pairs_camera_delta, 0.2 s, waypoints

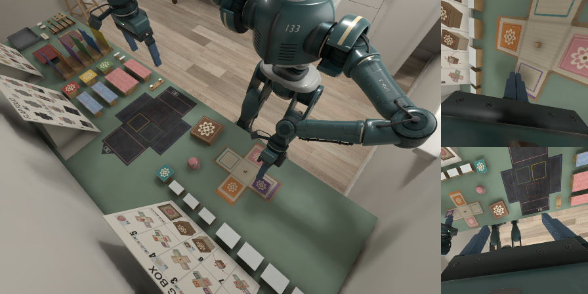R -233 -288 674, 8 49 87, -74 -55 38, 110. L 146 104 798, -32 80 51, 58 -26 77, 0. Base. Camera 1643, -8 -49 -87

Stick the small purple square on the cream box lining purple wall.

R: position x=+0 y=+0 z=+0 | L: position x=+2 y=+0 z=+11 rotation rx=+0.0 ry=-0.3 rz=-0.4 grip=+1 | base forward=+0 left=+0 turn_left=+0.0
